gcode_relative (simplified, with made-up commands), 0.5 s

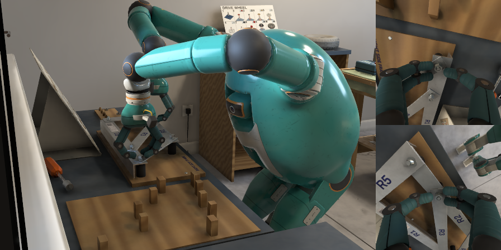R 381 -132 57, 1 0 -100, -84 55 -1, 17, tips 0 -18 130, 12 16 130, -12 17 131. L 517 162 57, 0 -1 -100, 99 14 0, 17, tips 0 18 130, 12 -17 131, -12 -16 131. Base. Camera 830 1262 504, -36 -88 -30, -93 37 1

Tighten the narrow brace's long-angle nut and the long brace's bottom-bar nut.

T1 G91 G1 X4.8 Y0.2 Z-0.2 A-0.3 B0.4 C57.1 S15.7
T1 M100 (thumb) 0.0 2.0 0.5
T1 M100 (index) 0.0 -1.6 0.4
T1 M100 (middle) 0.0 -2.6 0.0
T2 G91 G1 X2.9 Y2.8 Z-0.1 A0.2 B0.5 C57.2 S15.7
T2 M100 (thumb) 0.0 -2.3 0.5
T2 M100 (index) 0.0 2.6 0.0
T2 M100 (middle) 0.0 1.9 0.3
